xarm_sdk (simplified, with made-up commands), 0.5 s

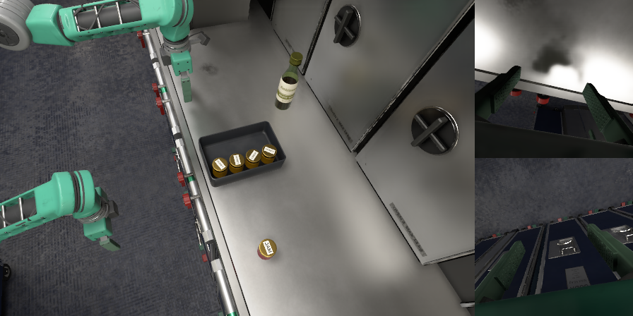R 370 -298 973, 0 0 -100, 0 100 0, 104. L 664 14 1121, 0 0 -100, 0 -100 0, 104. Base. Camera 569 -604 1755, 22 45 -87, 94 -34 7
right.set_servo_cartesian([370.3, -298.0, 972.7, -179.9, -0.1, -180.0])
right.set_gripper_position(850)
left.set_servo_cartesian([663.7, 13.9, 1120.8, -179.9, -0.2, -0.2])
left.set_gripper_position(850)
base.move(0.0, 0.0, 0.0)

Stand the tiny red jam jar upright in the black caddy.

right.set_servo_cartesian([372.5, -296.8, 973.1, -180.0, 0.0, -180.0])
left.set_servo_cartesian([665.6, 15.4, 1122.5, -179.8, -0.3, -0.2])
base.move(77.4, 35.3, 3.4)
